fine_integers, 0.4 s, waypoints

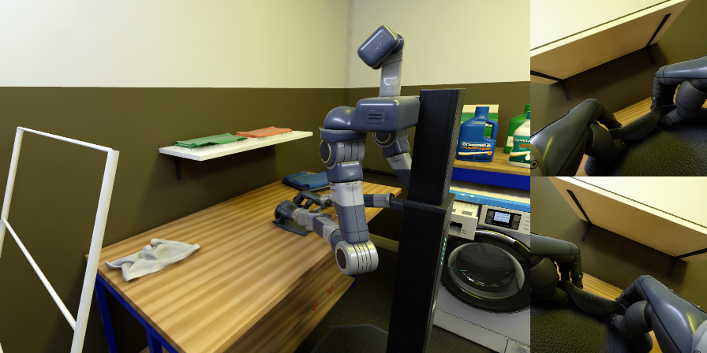R 451 -85 833, 64 34 -69, 73 1 69, 5, tips 16 35 125, 21 56 127, 1 54 128, -13 49 122, -27 49 109. L 447 7 832, 64 -34 -69, -73 0 -68, 4, tips 15 -33 125, 19 -53 126, 5 -52 127, -13 -48 122, -27 -49 109. Base. Camera -273 947 1354, 63 -72 -28, -76 -65 -3
45066,-8452,83294,17320,20011,10639,514,1631,3452,12462,2113,5576,12714,124,5355,12768,-1333,4930,12230,-2728,4879,10915,44719,700,83165,-17400,20008,-10639,450,1526,-3306,12485,1947,-5262,12614,497,-5249,12713,-1293,-4796,12212,-2717,-4863,10926,0,0,0

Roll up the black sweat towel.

44354,-8550,83613,17671,20699,10007,5923,1497,758,12433,2115,8402,12593,292,8574,12601,-1307,8363,12281,-2853,8474,11010,44036,844,83522,-17765,20695,-9934,5910,1544,-740,12454,2107,-8443,12623,381,-8449,12632,-1367,-8457,12253,-2881,-8321,11073,-49,1,0
